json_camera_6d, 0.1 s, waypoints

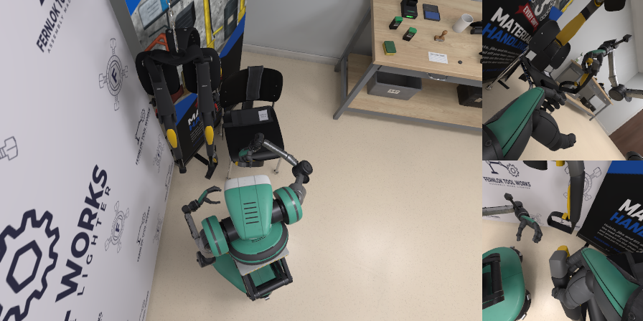R 31 28 1813, 15 78 61, -89 -16 43, 22, tips 15 20 124, 22 57 126, 3 57 125, -13 54 122, -28 53 109. L -142 229 1889, 99 9 9, -7 97 -23, 62, tips 15 -9 124, 21 -85 125, 4 -85 125, -13 -86 122, -27 -88 109. Base. Camera 2409, 7 -35 -93
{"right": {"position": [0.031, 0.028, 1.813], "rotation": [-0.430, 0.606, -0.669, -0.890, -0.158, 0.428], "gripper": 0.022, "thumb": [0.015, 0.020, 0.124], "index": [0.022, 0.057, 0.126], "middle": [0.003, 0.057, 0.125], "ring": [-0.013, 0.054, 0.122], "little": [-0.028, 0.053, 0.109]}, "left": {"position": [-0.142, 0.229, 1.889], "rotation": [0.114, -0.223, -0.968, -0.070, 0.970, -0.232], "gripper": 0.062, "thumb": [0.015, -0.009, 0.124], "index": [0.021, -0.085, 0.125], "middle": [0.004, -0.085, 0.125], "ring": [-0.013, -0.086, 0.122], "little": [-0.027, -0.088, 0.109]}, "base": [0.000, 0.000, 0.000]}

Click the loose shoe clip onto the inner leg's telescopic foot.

{"right": {"position": [0.016, 0.080, 1.795], "rotation": [-0.247, 0.507, -0.826, -0.961, -0.018, 0.277], "gripper": 0.007, "thumb": [0.017, 0.062, 0.108], "index": [0.019, 0.035, 0.116], "middle": [0.004, 0.046, 0.120], "ring": [-0.012, 0.048, 0.119], "little": [-0.028, 0.053, 0.110]}, "left": {"position": [-0.142, 0.229, 1.889], "rotation": [0.114, -0.223, -0.968, -0.070, 0.970, -0.232], "gripper": 0.062, "thumb": [0.015, -0.009, 0.124], "index": [0.021, -0.086, 0.125], "middle": [0.004, -0.085, 0.125], "ring": [-0.013, -0.086, 0.122], "little": [-0.027, -0.088, 0.109]}, "base": [-0.001, 0.000, 0.000]}
